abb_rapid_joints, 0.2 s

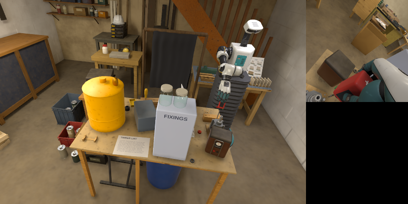R joints 72 -3 51 -4 -85 1, 717 -214 367, 1 -4 -100, 100 -1 1, 33, tips 26 23 124, 19 73 125, 3 70 125, -12 62 120, -28 68 109. Torso joints 410. Base. Camera 1838 -522 1038, -80 -15 -57, -22 97 5
MoveAbsJ [71.8,-2.7,50.9,-4.3,-84.7,1.0], vmax, fine, tool0;
g_MoveTo 33.4;
Set_thumb [25.8,23.3,124.2];
Set_index [19.2,73.4,125.5];
Set_middle [2.9,70.0,124.6];
Set_ring [-11.8,62.4,120.1];
Set_little [-27.6,68.5,109.3];
Set_torso [410.0];
Set_base [0.0,0.0,0.0];

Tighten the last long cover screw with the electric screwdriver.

MoveAbsJ [67.8,-2.6,51.5,-6.3,-81.7,3.0], vmax, fine, tool0;
g_MoveTo 18.2;
Set_thumb [21.6,59.8,109.8];
Set_index [19.8,47.8,117.7];
Set_middle [4.1,58.3,120.5];
Set_ring [-11.6,61.4,119.8];
Set_little [-27.5,68.3,109.3];
Set_base [-0.1,-0.2,0.0];
